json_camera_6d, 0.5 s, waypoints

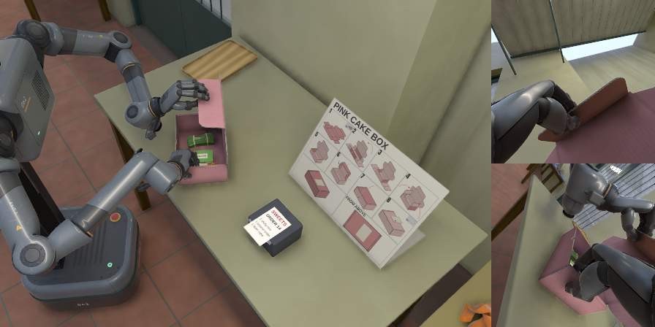R -182 26 1327, 30 40 86, -6 -90 44, 4, tips 17 35 123, 24 55 125, 6 58 125, -14 61 121. L -128 -197 1278, 98 4 21, -19 63 75, 2, tips 17 -39 124, 24 -58 126, 6 -58 125, -14 -58 122. Base. Camera 1107, 0 -63 -77
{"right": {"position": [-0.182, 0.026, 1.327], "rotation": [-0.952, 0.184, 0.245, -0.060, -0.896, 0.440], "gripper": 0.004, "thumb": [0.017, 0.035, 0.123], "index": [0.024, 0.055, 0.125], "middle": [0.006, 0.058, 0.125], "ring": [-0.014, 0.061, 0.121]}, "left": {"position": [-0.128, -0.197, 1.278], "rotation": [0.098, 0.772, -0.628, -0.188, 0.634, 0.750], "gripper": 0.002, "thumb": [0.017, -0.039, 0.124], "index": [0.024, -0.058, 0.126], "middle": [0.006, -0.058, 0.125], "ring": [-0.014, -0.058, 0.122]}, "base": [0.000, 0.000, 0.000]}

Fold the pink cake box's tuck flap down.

{"right": {"position": [-0.182, 0.026, 1.327], "rotation": [-0.952, 0.182, 0.246, -0.058, -0.897, 0.439], "gripper": 0.000, "thumb": [0.021, 0.060, 0.113], "index": [0.023, 0.039, 0.118], "middle": [0.006, 0.050, 0.121], "ring": [-0.014, 0.057, 0.119]}, "left": {"position": [-0.123, -0.181, 1.300], "rotation": [0.104, 0.771, -0.628, -0.306, 0.626, 0.717], "gripper": 0.046, "thumb": [0.017, -0.015, 0.123], "index": [0.027, -0.084, 0.123], "middle": [0.006, -0.081, 0.123], "ring": [-0.016, -0.082, 0.120]}, "base": [0.000, 0.000, 0.000]}
